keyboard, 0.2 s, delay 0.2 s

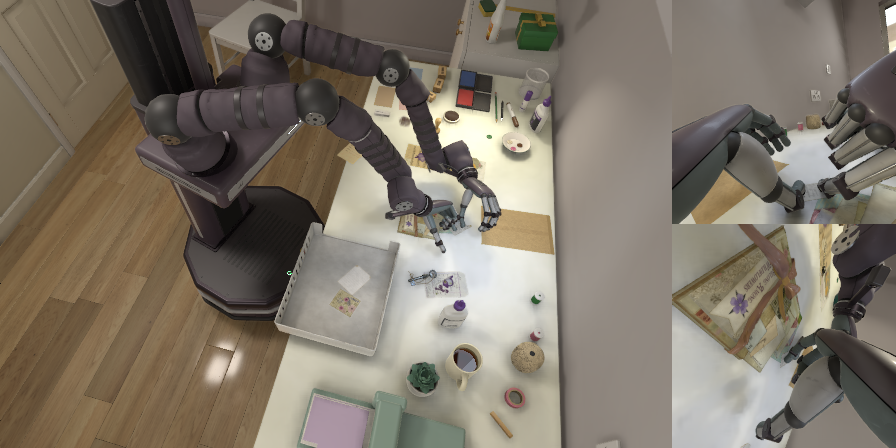R 344 1105 685, 54 67 -51, 48 26 84, 64, tips 15 -13 139, 14 96 141, 7 35 80, -9 32 70, -22 31 63. L 424 1098 724, -10 61 -79, -56 62 55, 54, tips 16 -5 137, 21 -75 141, 4 -75 141, -12 -75 136, -28 -77 121. Camera 1131, 0 83 55, 100 0 0

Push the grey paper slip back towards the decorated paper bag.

L> d1 f1 s6 z6 thumb -1 0 0
